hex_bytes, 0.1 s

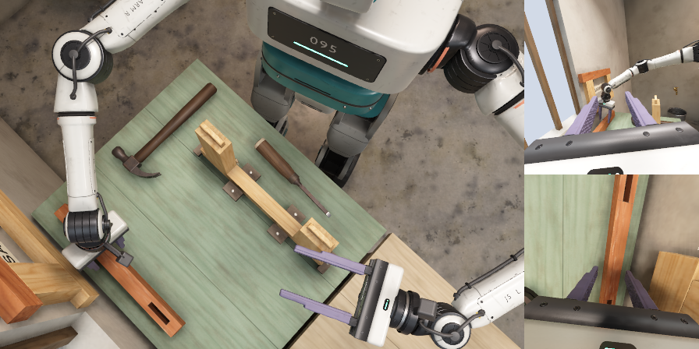R -365 1065 34, -17 97 -17, -68 -24 -70, 64. L 56 747 -6, -94 0 33, 33 0 94, 64. Base. Camera 1144, 0 98 21, 100 0 0

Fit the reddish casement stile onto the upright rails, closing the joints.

802801895800800800806800800800800800800806800800800
